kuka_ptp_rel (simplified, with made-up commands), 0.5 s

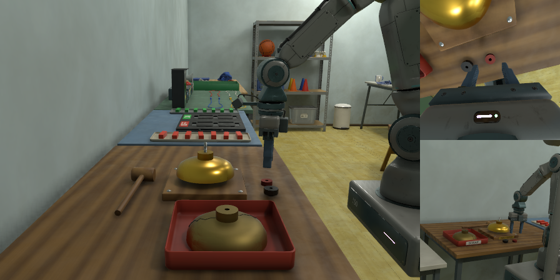R joints 46 11 43 128 -10 44 -164, 421 -42 69, 1 0 -100, -22 -98 0, 53. Torso joints 396. Camera 572 872 338, 0 -97 -23, -100 0 0

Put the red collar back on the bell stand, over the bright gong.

PTP_REL {A1 -2.22, A2 3.45, A3 -1.65, A4 1.40, A5 -4.07, A6 -3.84, A7 3.87}
